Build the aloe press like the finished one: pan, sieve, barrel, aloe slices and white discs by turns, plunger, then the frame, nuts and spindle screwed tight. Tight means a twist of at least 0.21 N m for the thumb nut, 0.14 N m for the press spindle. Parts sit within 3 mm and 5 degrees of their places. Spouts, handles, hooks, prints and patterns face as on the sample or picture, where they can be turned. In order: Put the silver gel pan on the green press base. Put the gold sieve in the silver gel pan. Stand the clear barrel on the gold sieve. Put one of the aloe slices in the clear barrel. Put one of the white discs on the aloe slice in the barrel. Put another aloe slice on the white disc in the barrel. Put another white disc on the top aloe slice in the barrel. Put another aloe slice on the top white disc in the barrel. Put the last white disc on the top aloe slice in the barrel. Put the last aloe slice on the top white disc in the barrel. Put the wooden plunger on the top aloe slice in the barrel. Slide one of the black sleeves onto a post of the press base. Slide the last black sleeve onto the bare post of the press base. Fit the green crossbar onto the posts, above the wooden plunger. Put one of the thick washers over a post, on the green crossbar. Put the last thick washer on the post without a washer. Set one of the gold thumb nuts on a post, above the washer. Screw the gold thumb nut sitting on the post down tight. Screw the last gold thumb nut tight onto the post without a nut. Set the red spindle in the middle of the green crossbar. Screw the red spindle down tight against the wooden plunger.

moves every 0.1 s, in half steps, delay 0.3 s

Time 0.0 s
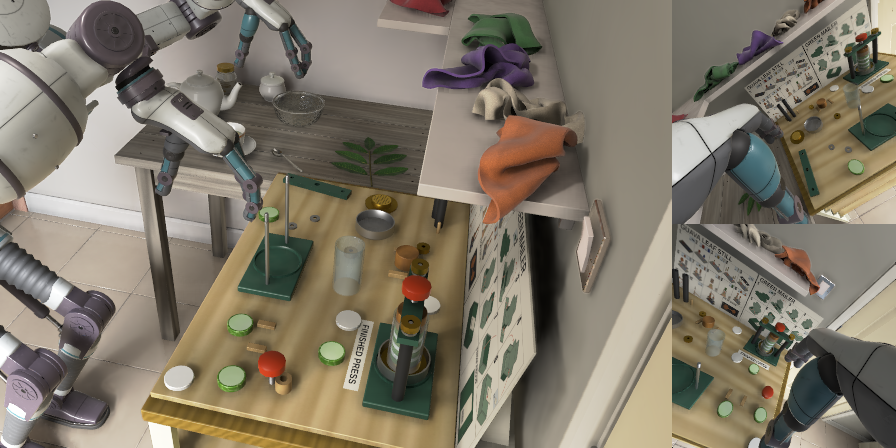C536 R461630436500600500596500473119t521486652i530630654m506630655e369619360 L473632572500600499404500526119t521514652i530370654m506370654e413637672

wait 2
R500502500 L500502500
Re498494501 Le493492504
Re496490499 Le489486505
R500500500e493488498 Le487484507
Re493488498 Le487484507
Re491484498 Le486480508
Re489482497 Le484476508
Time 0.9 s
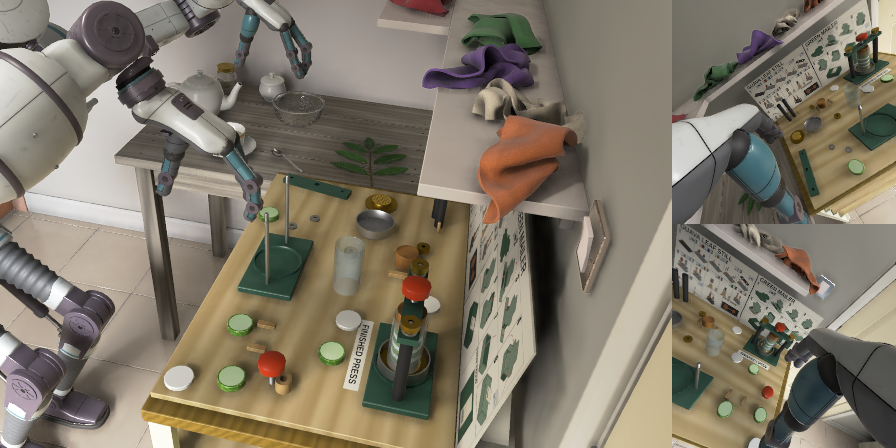C536 R461630436500600500596500473119t521486652i530630654m506630655e368618360 L473632572500600499404500526119t521514652i530370654m506370654e412635673

R500502500e491482496 L500502500e484476508
R500502500e489478497 Le480472509
Re489478497 Le480470509
Re491482496 Le484472508
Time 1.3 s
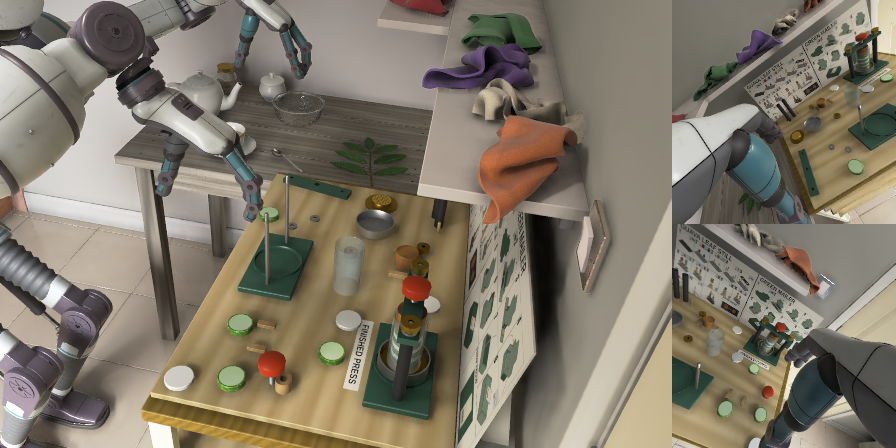C536 R461630436500600500596500473119t521486652i530630654m506630655e366615360 L473632572500600500404500526119t521514652i530370654m506370654e409631674

Re491478498 Le482470509
Re491478498 Le482470509
Re491480498 Le484472508
Re493482498 Le486474508
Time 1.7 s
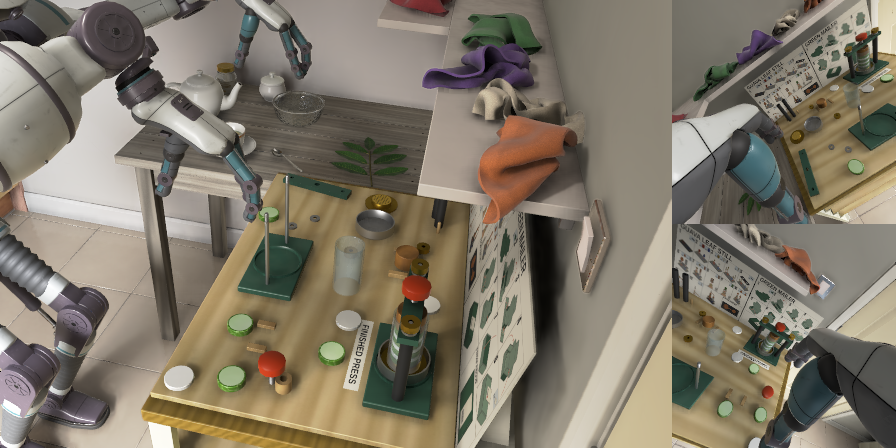C536 R461630437500600500596500473119t521486652i530630654m506630655e364610359 L473632572500600500404500526119t521514652i530370654m506370654e405625676

Re491478498 Le485472506
Re489474499 Le483468506
Re491476498 Le485470506
Re491478498 Le485470506
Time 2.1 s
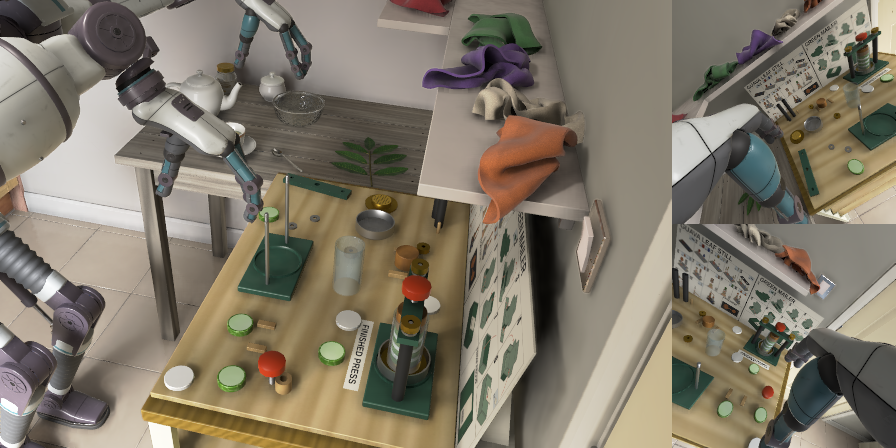C536 R461630437500600500596500473119t521486652i530630654m506630655e363606359 L473632572500600499404500526119t521514652i530370654m506370654e402618678

Re491476498 Le485466506
R500500500e490472501 Le485464506
Re490468501 L498500501e485462506
R500500500e492472500 L498500501e487466505
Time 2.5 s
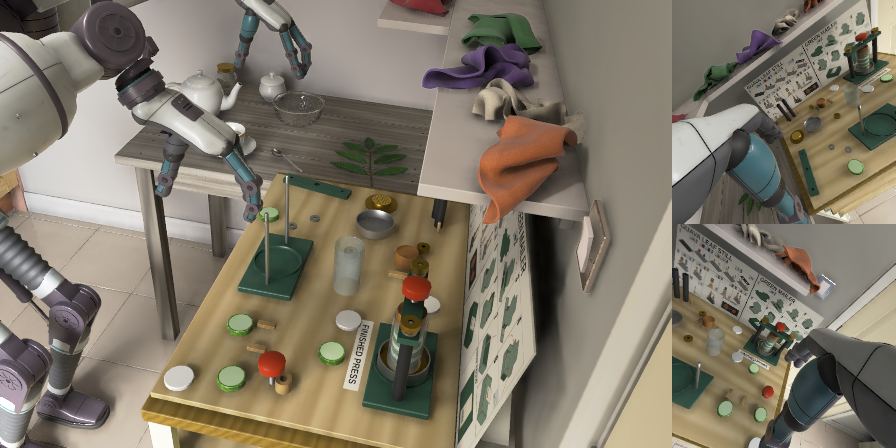C536 R461630436500600500596500473119t521486652i530630654m506630655e361600358 L473632572500600499404500526119t521514652i530370654m506370654e399612679

Re494480500 Le490474503
R500500500e494486502 L500498500e494482502
R500496500e496488501 Le493486504
R500496500e496492499 L500498500
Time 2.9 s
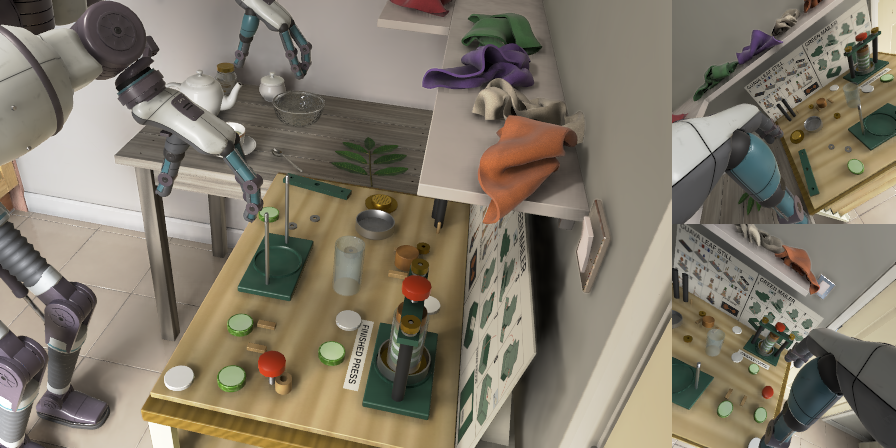C536 R461630436500600500596500473119t521486652i530630654m506630655e359594358 L473632572500600500403500526119t521514652i530370654m506370654e396604680

Re498498499
R500496500
hold
hold
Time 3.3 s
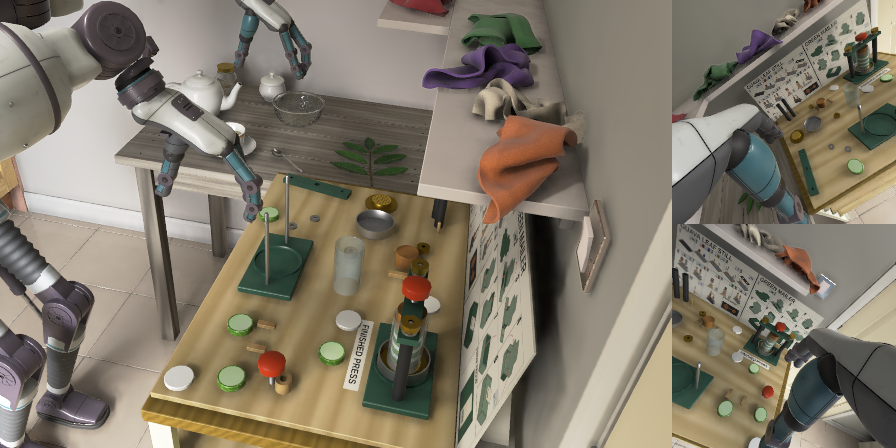C536 R461630436500600500596500473119t521486652i530630654m506630655e358591359 L473632572500600499404500526119t521514652i530370654m506370654e395601680

hold
R498498501
R496498499 L496498499 B502500500
R489498499 L492498500 B504501501
R485500500 L487500499 B506501501
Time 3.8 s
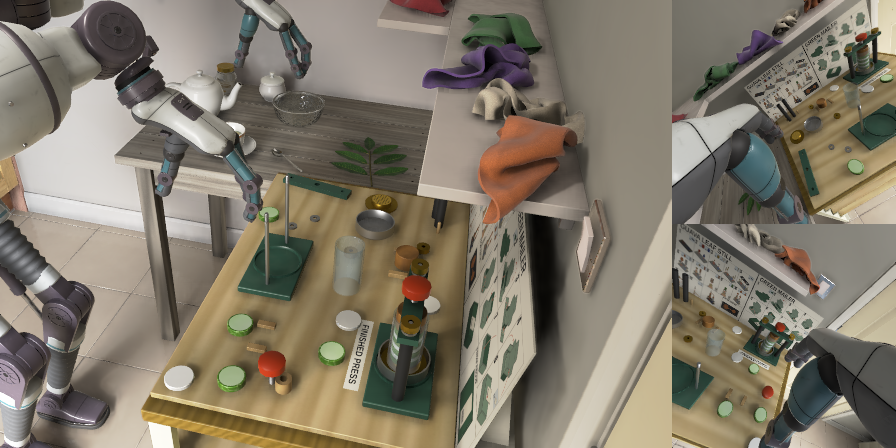C536 R461630436500600500596500473119t521486652i530630654m506630655e358591359 L473632572500600499404500526119t521514652i530370654m506370654e395601680

R481500499 L484502500 B509502501
R477500498 L481500499 B511502501
R475500498500502500500 L477500498500502500500 B513503502
R471500499 L474500496 B514503502
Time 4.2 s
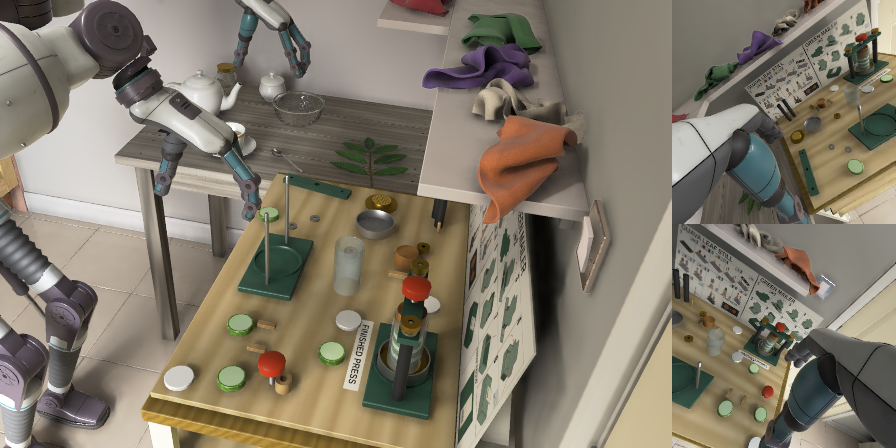C536 R461630436500600500596500473119t521486652i530630654m506630655e358591358 L473632572500600499403501526119t521514652i530370654m506370654e395601681

R468500498 L472500497 B514503502
R468500498 L472500497 B514502502
R468500498 L470498497 B514502502
R470498495 L472498497 B514503502
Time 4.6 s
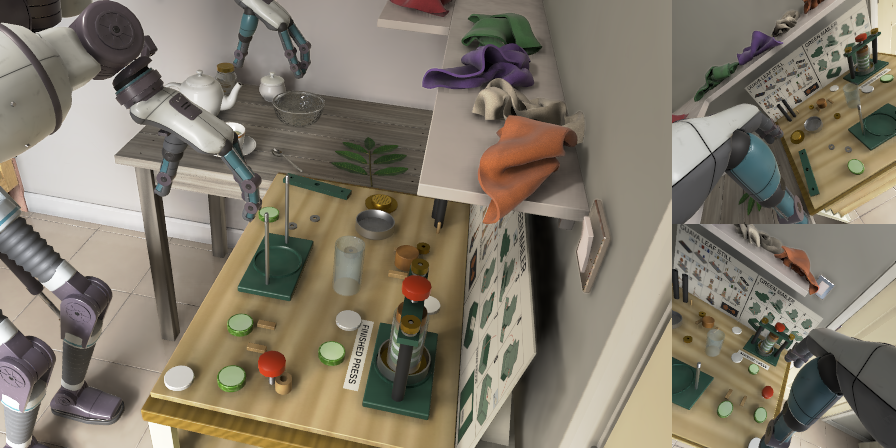C536 R461630437501600500596499473119t521486652i530630654m506630655e360592356 L473632572501600499404501526119t521514652i530370654m506370654e397600682

R472500497500502502500 L477500498500502500500 B513503502
R478500501 L482500500 B511502501
R482498500 L484500502 B508501501
R485498498 L487498499 B506501501
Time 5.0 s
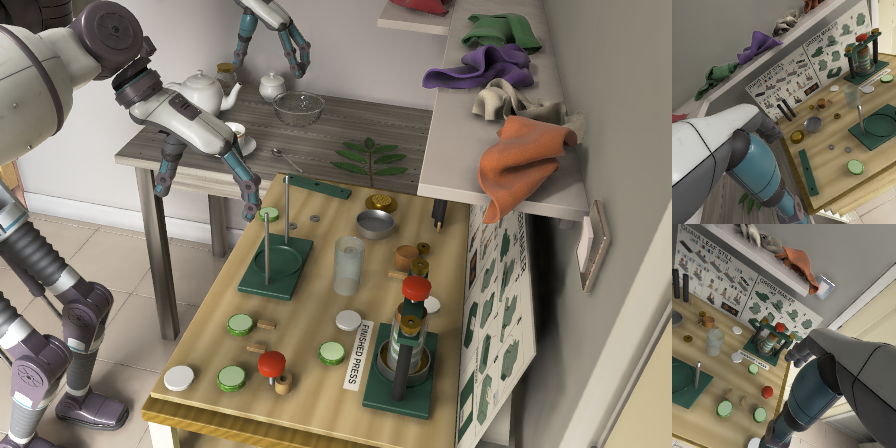C536 R461630436501600500596499474119t521486652i530630654m506630655e362592354 L473632572501600499403501526119t521514652i530370654m506370654e400600683

R489498498e491490498 L489498497 B504501501
Re496490499 L496498499
hold
hold
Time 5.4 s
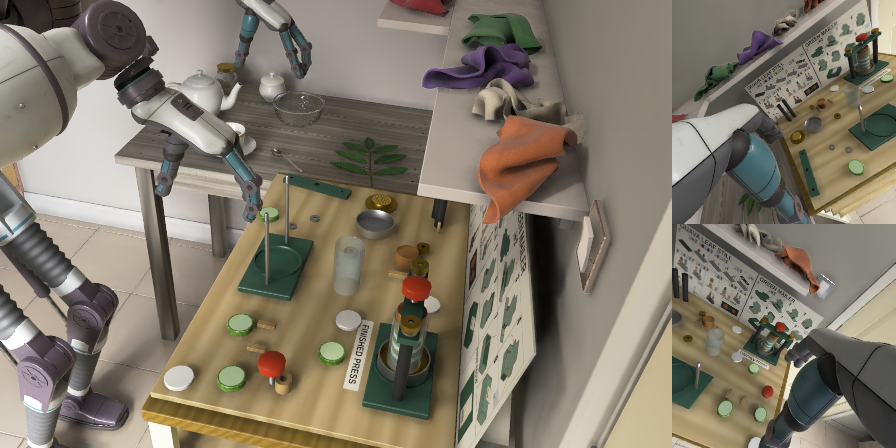C536 R461630436500600500596500473119t521486652i530630654m506630655e364593353 L473632572501600499404501526119t521514652i530370654m506370654e401599684

hold
hold
hold
R500500500
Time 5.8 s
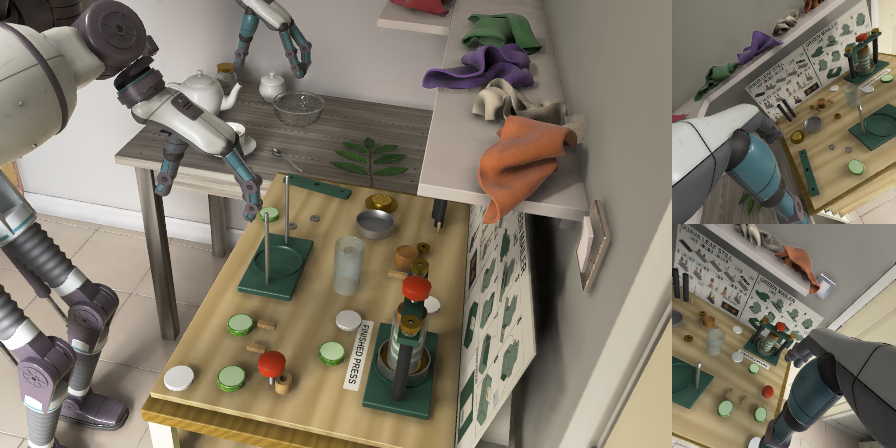C536 R461630437500600500596500473119t521486652i530630654m506630655e364591353 L473632572501600499403501526119t521514652i530370654m506370654e402599684

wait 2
E500503
E502518
E504536
E504544
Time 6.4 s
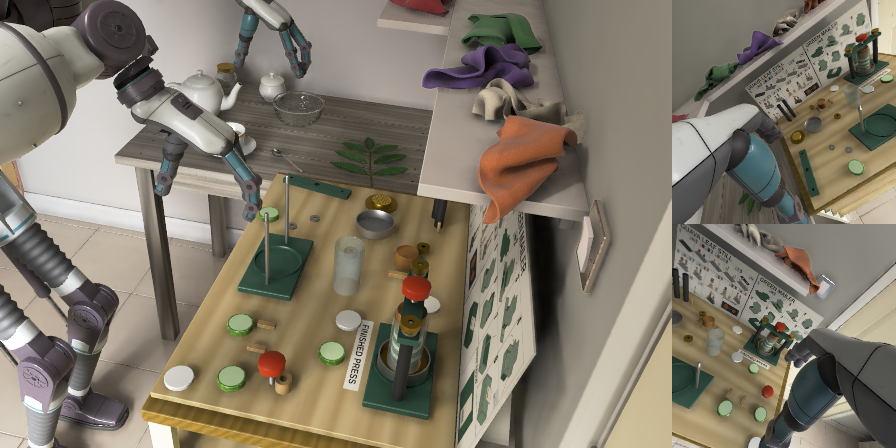C536 R461630436500600500596500473119t521486652i530630654m506630655e364591353 L473632572501600499403501526119t521514652i530370654m506370654e402599684

E503534
hold
hold
hold
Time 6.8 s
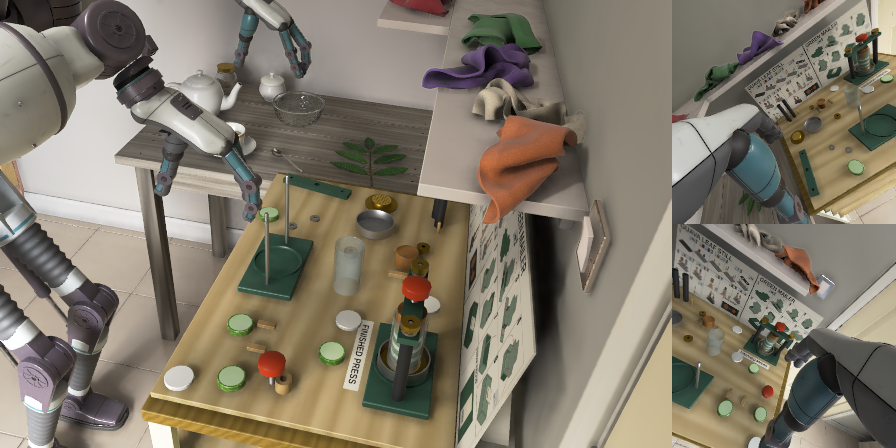C536 R461630436500600500596500473119t521486652i530630654m506630655e364591353 L473632572501600499403501526119t521514652i530370654m506370654e402599684

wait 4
R500502502
R499504504504502501500
R500506508509502502500
R499510515511504504500
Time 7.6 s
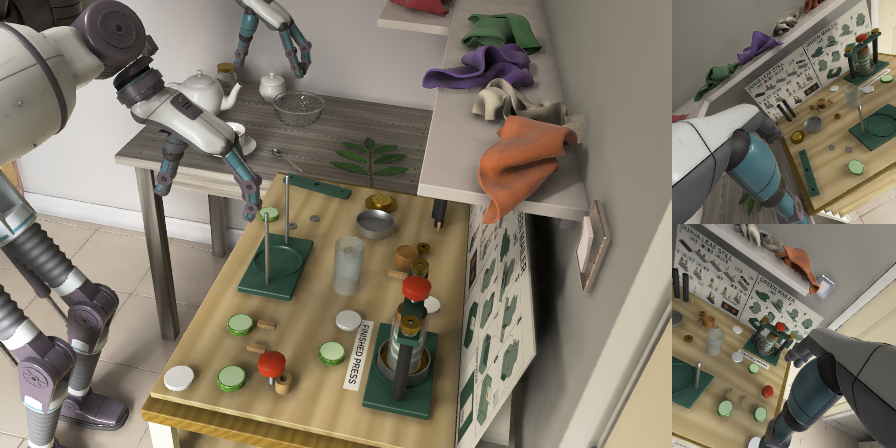C536 R461630436500600500596500473119t521486652i530630654m506630655e364591353 L473632572501600499403501526119t521514652i530370654m506370654e402599684

R498514519515506503500
R499516525519506504500
R498518529522508507500
R497520533526510508500
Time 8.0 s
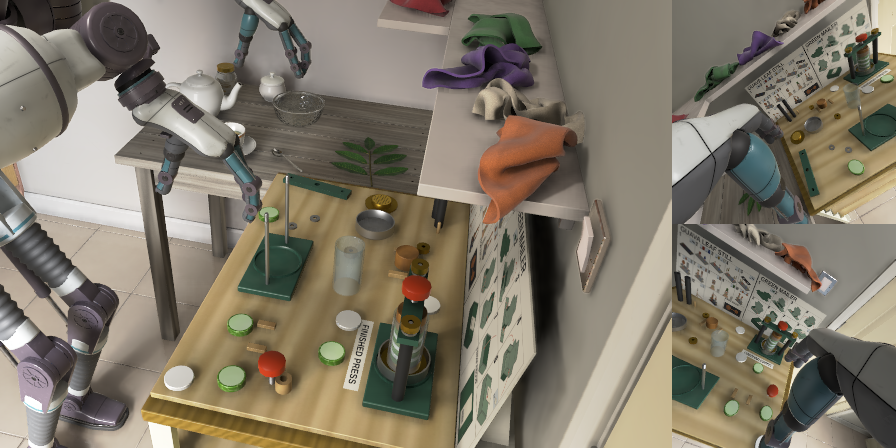C536 R461631439499600506596503472119t521486652i530630654m506630655e364592353 L473632572501600499403501526119t521514652i530370654m506370654e402599684

R496520538531512509500
R497520540533514511500
R496520544538516514500
R496520548540520516500
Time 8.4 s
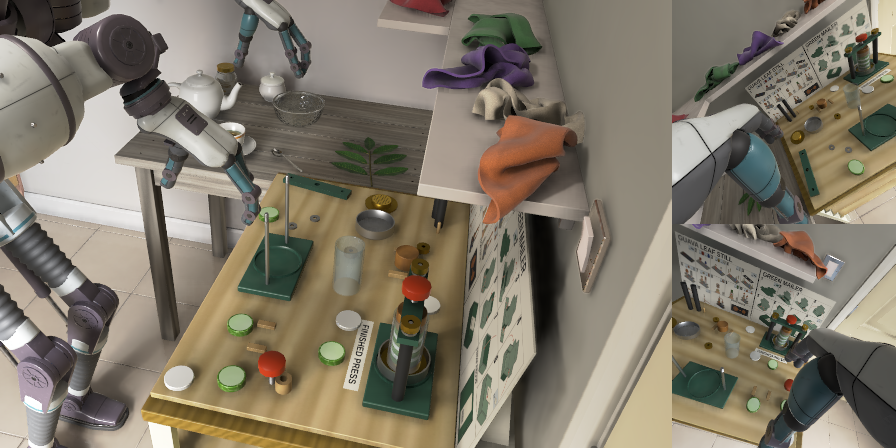C536 R460635446495597522594513467119t521486652i530630654m506630655e365595353 L473632572501600499403501526119t521514652i530370654m506370654e402599684

R497518550543524519500
R495514552546526520500
R497510552548528524500e500538500
R499508551551530527500
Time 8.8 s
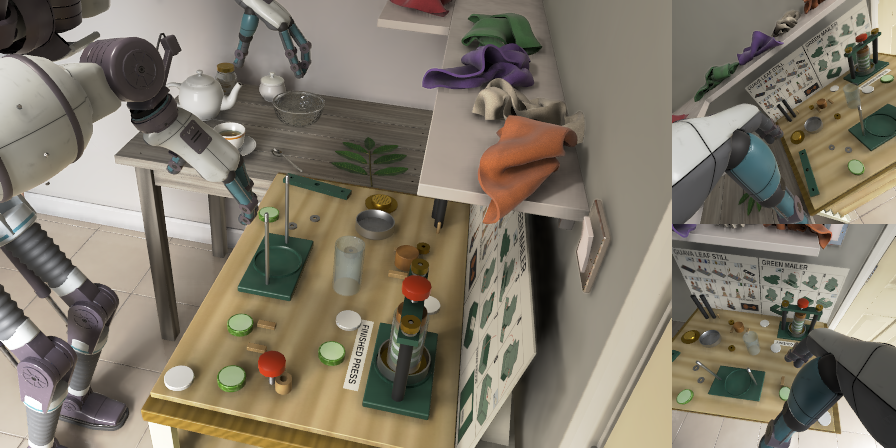C536 R459639456490587549587532462119t521486652i530630654m506630655e366599353 L473632572501600499404501526119t521514652i530370654m506370654e402599684

R501506549552532531500
R504500544553534535500
R507498541556538539500e495542503
R510498537557540545500e492544502
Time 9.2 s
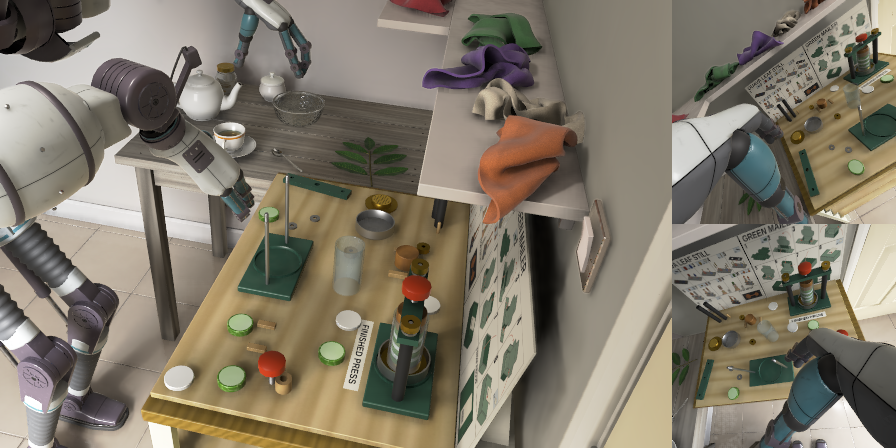C536 R458641469490562578570560462119t521486652i530630654m506630655e367606354 L473632572501600499403501526119t521514652i530370654m506370654e402599684

R515496529556540549500e492542502
R522494524557542553500e493542504
R525492519560544556500e489544505
R529490512563544560500e487544505
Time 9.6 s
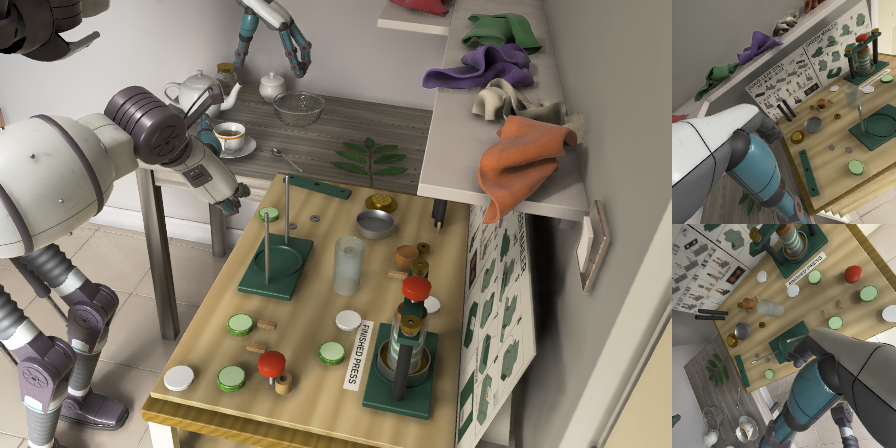C536 R460639480502523597538590478119t521486652i530630654m506630655e366615354 L473632572501600499403501526119t521514652i530370654m506370654e402599684

R536484504568544565500e487544505
R544474496573544568500e487544505
R548462487576542563500
R550448478574540555500
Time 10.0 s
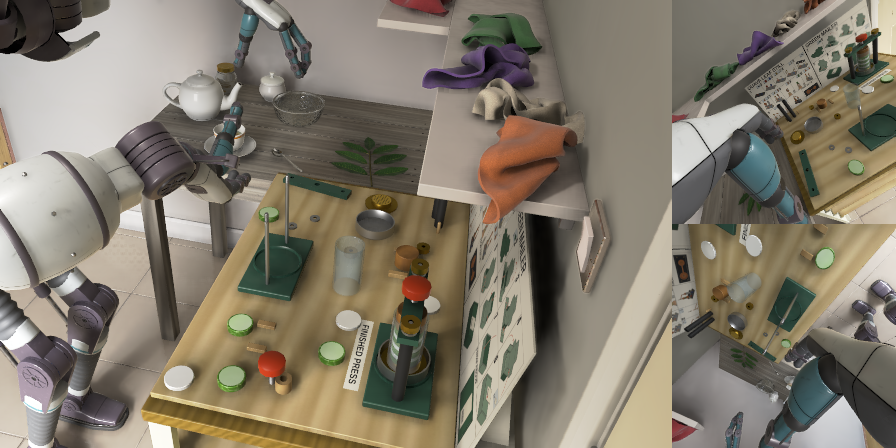C536 R467635484533486593495598517119t521486652i530630654m506630654e364624355 L473632572501600499404501526119t521514652i530370654m506370654e402599684

R549438473570536548500
R548434467565534541500e495520505
R548436458562534537500e497512503
R545442453559532536500e497514503
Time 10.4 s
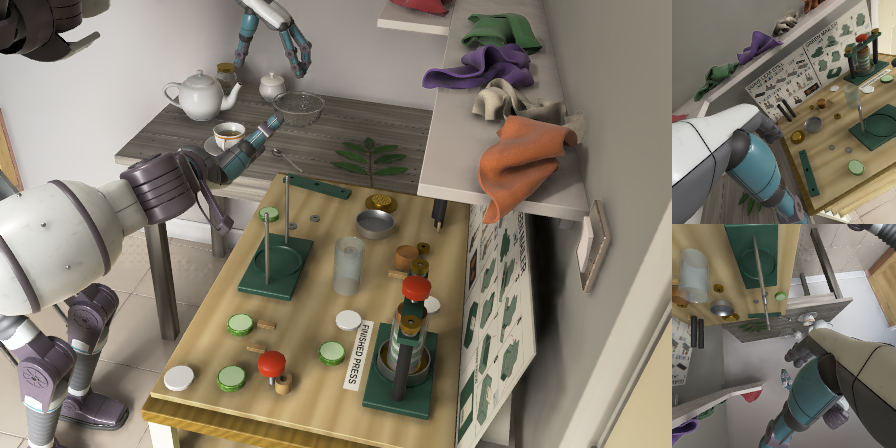C536 R478628481567468567469570565119t521486652i530630654m506630654e362632356 L473632572501600499404501526119t521514652i530370654m506370654e402599684

R540456450555532535500
R536468449551530536500
R529484448548528540500
R524498452546528541500e499514504
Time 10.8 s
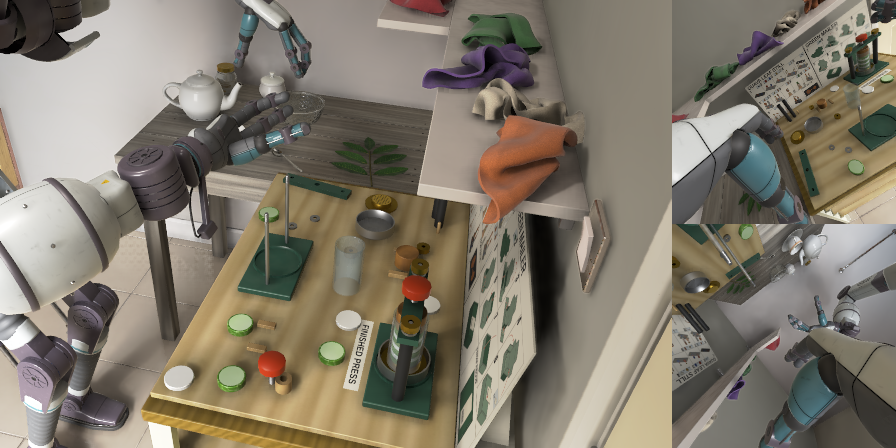C536 R491613470593472526477513596119t521486652i530630654m506630654e361635357 L473632572501600499403501526119t521514652i530370654m506370654e402599684

R517512457543526544500e502522508
R510526461541524546500e501520506
R502534465537522547500e499514504
R495546468536522549500e499514506
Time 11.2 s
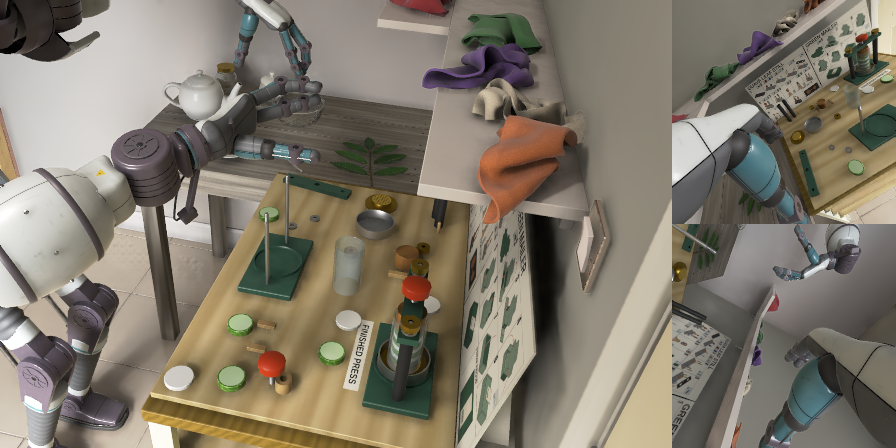C536 R498611457600498498501473596119t521486652i530630654m506630654e361637358 L473632572501600499404501526119t521514652i530370654m506370654e402599684

R487554470536522551500e499514506
R482558473535522554500e501514506
R478558474530522551500e503512505
R475554473527524547500e503510505
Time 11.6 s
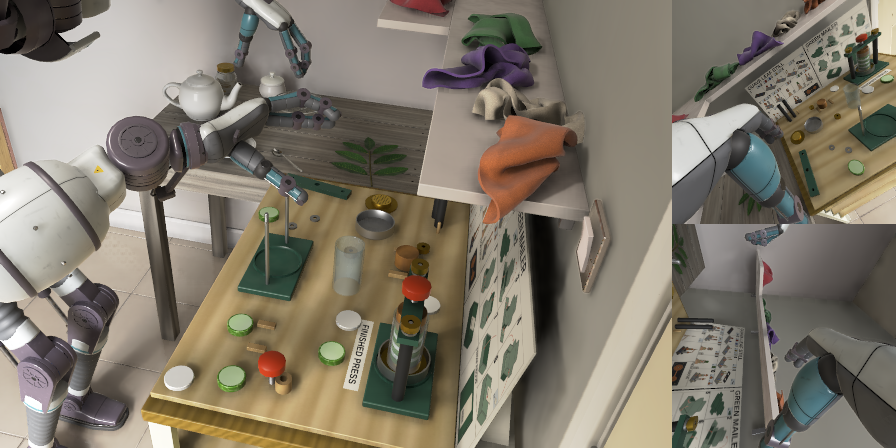C536 R499618449594532487527453584119t521486652i530630654m506630654e361640359 L473632572501600499404501526119t521514652i530370654m506370654e402599684

R473554471527526545500e503512505
R473548471524526542500e503510505
R471544472521526540500e505510505
R471540472519526537500e505508505
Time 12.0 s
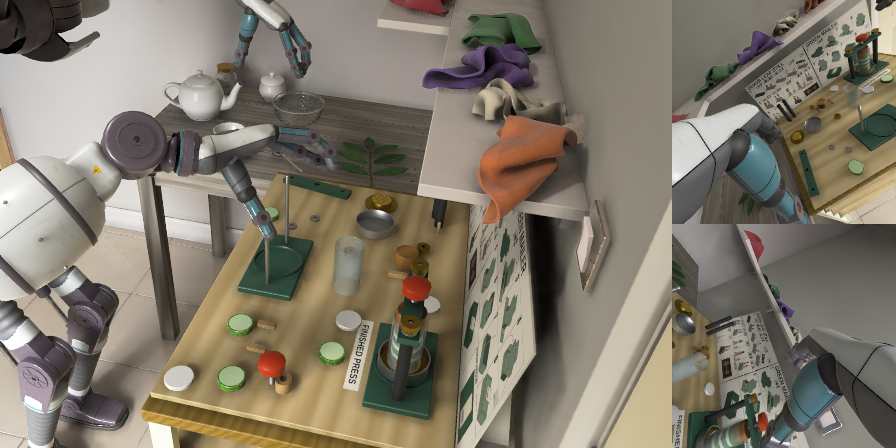C536 R493635442569571486562452562119t521486652i530630654m506630654e360643360 L473632572501600499403501526119t521514652i530370654m506370654e402599684

R472538474516524533500e503508505
R472532476515524529500e503508505
R472528478512524528500e505508505
R473526481510522526500e505508505
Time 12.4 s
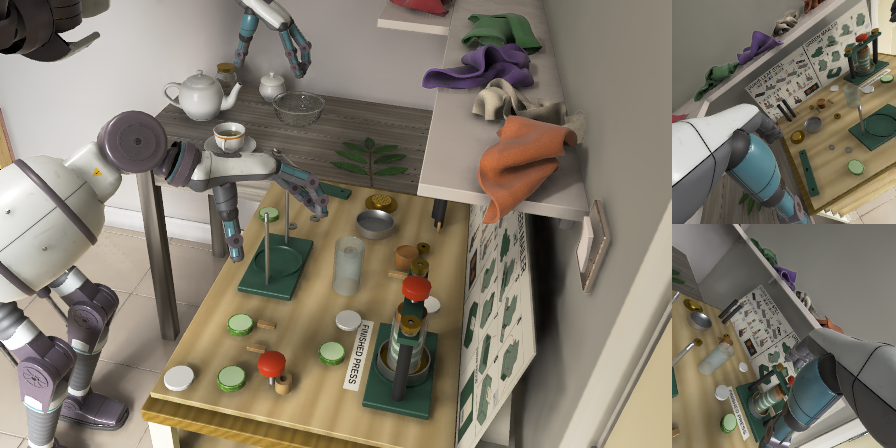C536 R486646436541590489585466540119t521486652i530630654m506630654e361646361 L473632572501600499403501526119t521514652i530370654m506370654e402599684

R476520483510520524500e505506503
R476518485509518521500e503506503
R478516486506516517500e502506502
R481512488505514515500e502504502
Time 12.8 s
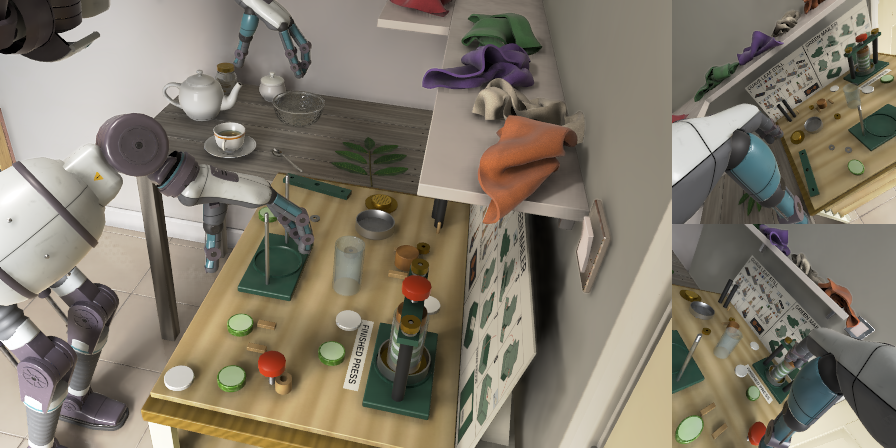C536 R478652432520598494596482521119t521486652i530630654m506630654e361647362 L473632572501600499403501526119t521514652i530370654m506370654e402599684

R484510491505510513500e502504502
R488506492502508510500e502502502
R490506494502506508500e502502502
R493502497501504504500
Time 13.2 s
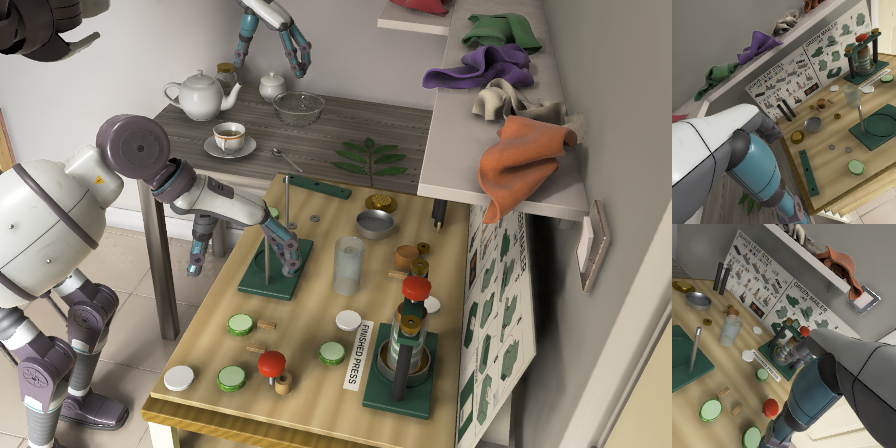C536 R473656429506600498599494508119t521486652i530630654m506630654e361649362 L473632572501600499403501526119t521514652i530370654m506370654e402599684

R498502498500502502500
hold
R500500500
hold
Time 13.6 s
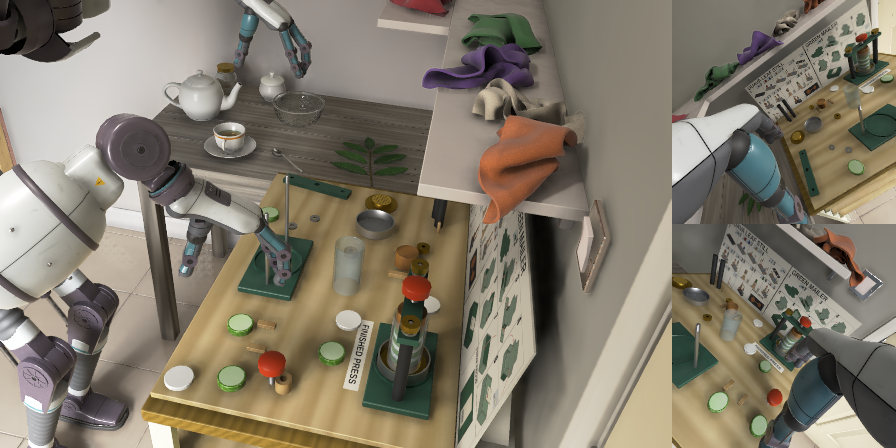C536 R470657428500600500600499503119t521486652i530630654m506630654e361649362 L473632572501600499403501526119t521514652i530370654m506370654e402600684

hold
Re499488496
Re495466487
Re491450479
Re491446477
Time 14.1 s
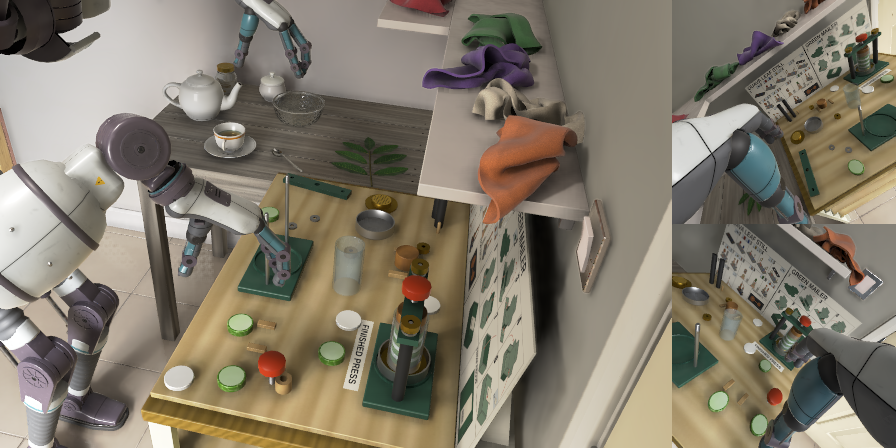C536 R470657428500600500600500503119t521486652i530630654m506630654e361649362 L473632572501600499403501526119t521514652i530370654m506370654e402599684

R500500500e491448479
R500498500500500500500e492450483
Re493452485
R500500500e493454487
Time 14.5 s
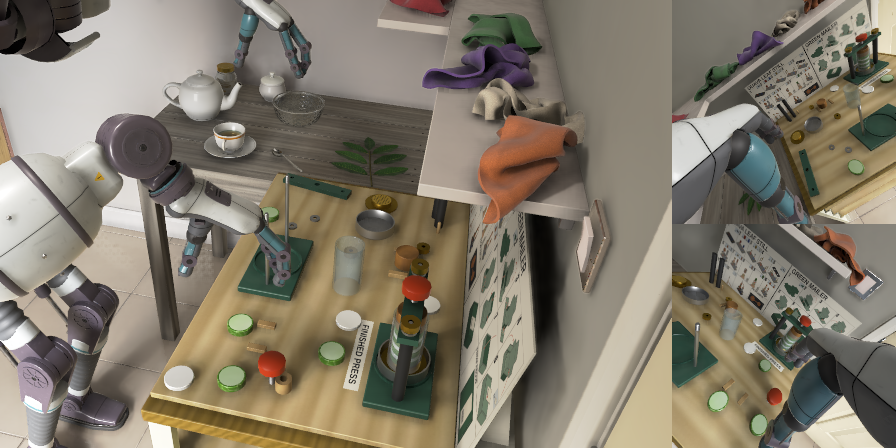C536 R470657427500600500600500503119t521486652i530630654m506630654e359640358 L473632572501600499403501526119t521514652i530370654m506370654e402599684

Re493458487
Re493458489
Re496460491
Re496458491
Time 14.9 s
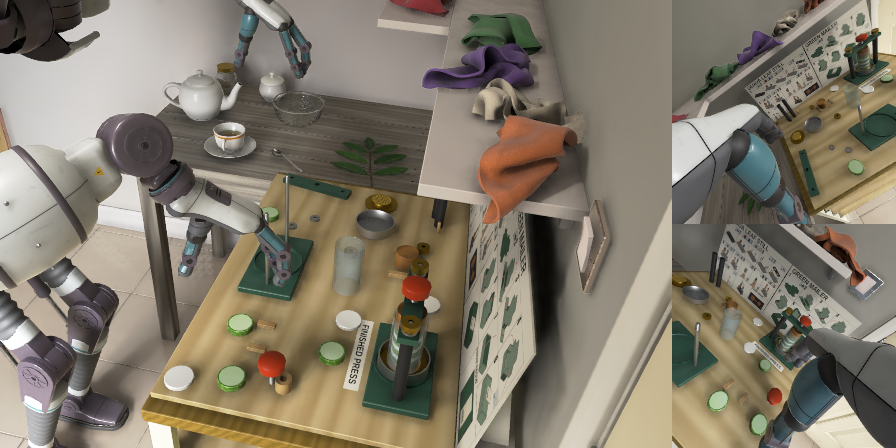C536 R470657428500600500600500503119t521486652i530630654m506630654e358630355 L473632572501600499403501526119t521514652i530370654m506370654e402599684

Re496464493
Re497464495
Re497464495
Re497468497
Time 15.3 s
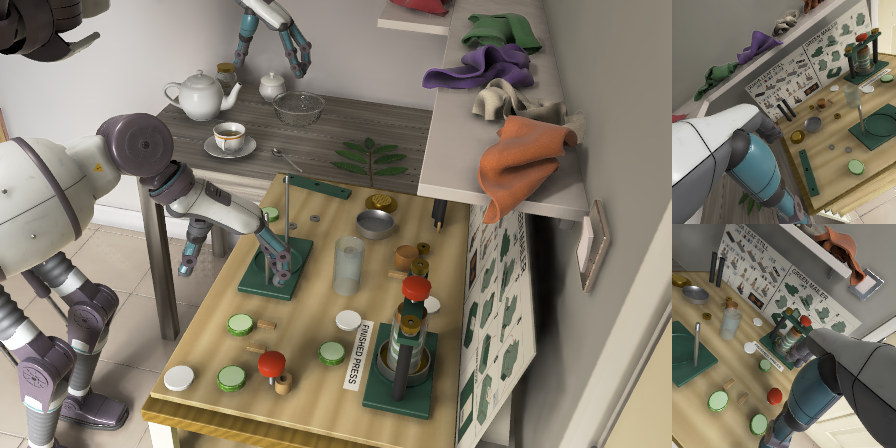C536 R470658428500600500600500503119t521486652i530630654m506630654e357621353 L473632572501600499403501526119t521514652i530370654m506370654e402599684

Re497468497
Re500466498
Re500468498
hold
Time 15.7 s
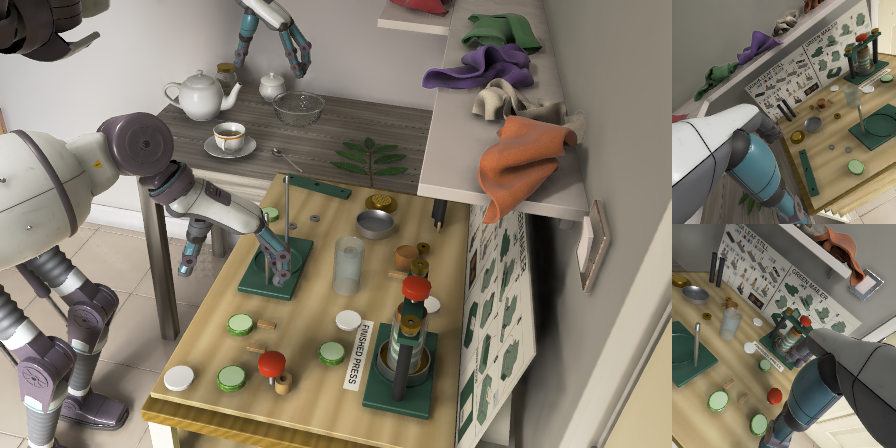C536 R470657428500600500600500503119t521486652i530630654m506630654e357613352 L473631572501600499404501526119t521514652i530370654m506370654e402599684

hold
hold
hold
hold
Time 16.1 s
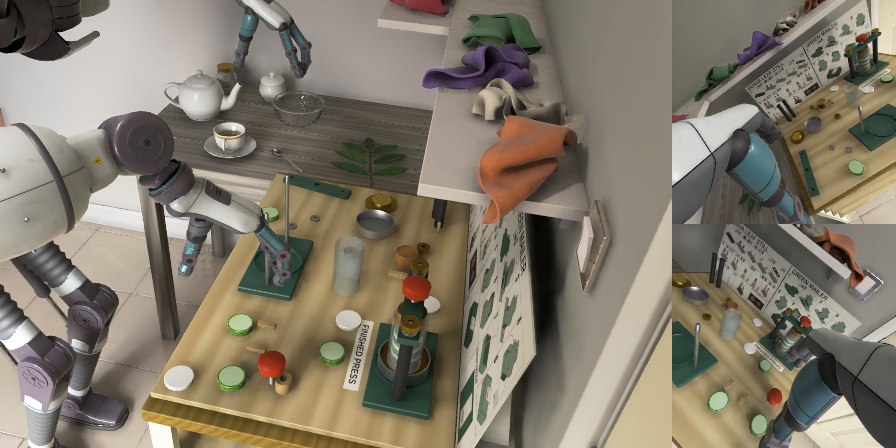C536 R470657428500600500600500503119t521486652i530630654m506630654e357607351 L473632572501600499404501526119t521514652i530370654m506370654e402599684

Li501500500
Li502500500m501500500
Li503500500m502500500
Lm503500500
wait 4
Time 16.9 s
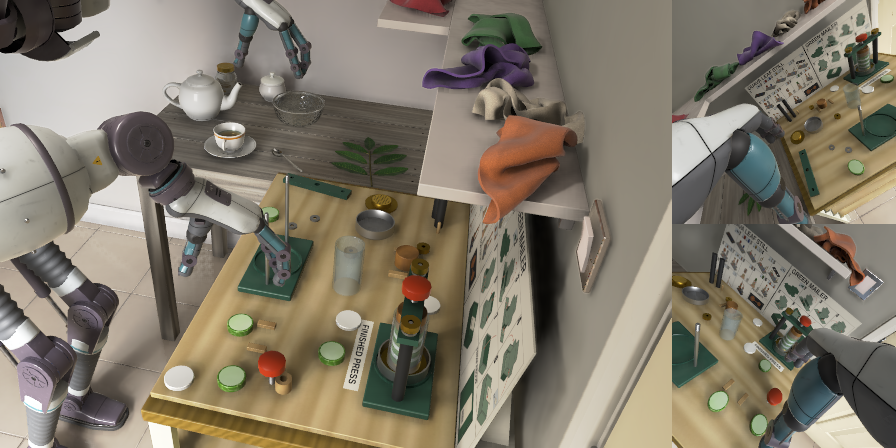C536 R470657428500600500600500503119t521486652i530630654m506630654e357607351 L473632572501600499403501526119t521514652i533371654m508370654e401599684

L511512495t500498501i501505501m500503500
L524528488t500496501i501508501m500505500
L543546480t500495501m500505500
L557560471500502500500t500494501m500505500
L566568465t500496501m500501500
L569568462t500488503i499505501m500505501
